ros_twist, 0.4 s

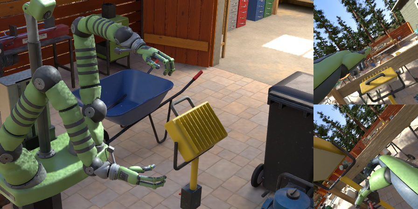R 610 79 1144, 38 91 -17, 92 -38 0, 80, tips 15 -6 144, 23 88 144, 6 88 144. L 520 194 1474, 58 0 -82, -82 0 -58, 0, tips 73 -112 91, 23 -80 121, 4 -84 130. Camera 1523 -977 2139, -59 67 -45, 75 67 2

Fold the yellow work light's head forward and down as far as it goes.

right_twist: {linear: {x: -0.001, y: -0.001, z: -0.001}, angular: {x: 0.00, y: 0.00, z: 0.00}}
right_gripper: {position: 0.080}
right_thumb: {thumb_x: 0.000, thumb_y: 0.000, thumb_z: 0.000}
right_index: {index_x: 0.000, index_y: 0.000, index_z: 0.000}
right_middle: {middle_x: 0.000, middle_y: 0.000, middle_z: 0.000}
left_twist: {linear: {x: -0.001, y: 0.001, z: 0.000}, angular: {x: 0.00, y: 0.00, z: 0.00}}
left_gripper: {position: 0.000}
left_thumb: {thumb_x: 0.000, thumb_y: 0.000, thumb_z: 0.000}
left_index: {index_x: 0.000, index_y: 0.000, index_z: 0.000}
left_middle: {middle_x: 0.000, middle_y: 0.000, middle_z: 0.000}
